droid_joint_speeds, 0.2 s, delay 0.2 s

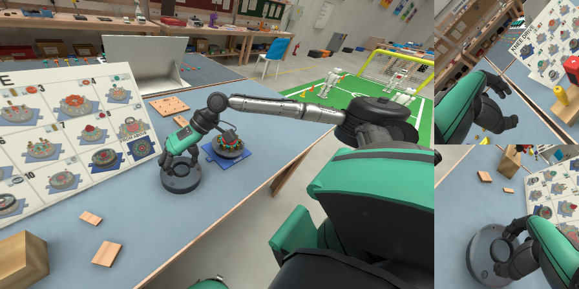R joints 97 81 -93 120 111 -55 -45, 425 -219 849, 0 0 -100, 25 97 0, 51, tips 15 13 125, 24 79 125, 6 79 126, -10 40 66, -21 39 60. L joints 105 103 -53 124 108 -75 7, 403 348 1120, 17 -6 -98, -92 34 -18, 40, tips 15 -19 125, 23 -75 126, 6 -74 125, -10 -41 66, -21 -39 60. Torso joints 180. Base. Head -42 33. Camera 156 -59 1230, 50 -56 -66, -65 -75 14

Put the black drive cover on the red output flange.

[0.00, 0.00, 0.00, 0.00, 0.00, 0.00, 0.00, 0.66, 0.007, 0.064, -0.014, -0.004, -0.021, -0.007, 0.000, -0.018, -0.011, 0.000, 0.000, -0.012, 0.001, 0.003, -0.013, 0.00, 0.00, 0.00, 0.00, 0.00, 0.00, 0.00, 0.58, 0.000, 0.000, 0.000, 0.000, 0.000, 0.000, 0.000, 0.000, 0.000, 0.000, 0.000, 0.000, 0.000, 0.000, 0.000, 0.000, 0.000, 0.000, 0.00, 0.00, 0.00]
